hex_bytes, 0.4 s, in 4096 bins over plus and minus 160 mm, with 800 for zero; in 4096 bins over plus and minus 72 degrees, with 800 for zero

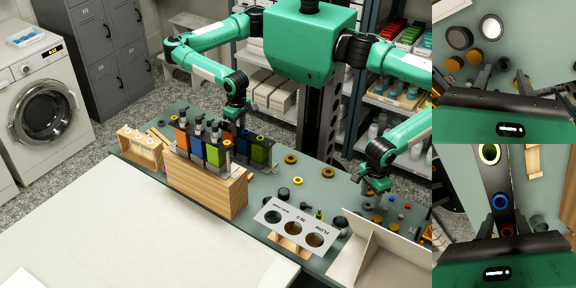R 13 1035 1289, 0 100 -1, -64 -1 -77, 43. L 438 1114 983, 0 100 0, -35 0 94, 52. Base. Camera 1162, -5 65 76, 100 7 0

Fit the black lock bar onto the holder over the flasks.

80980180F800800800AC5800800800800800800869800800800
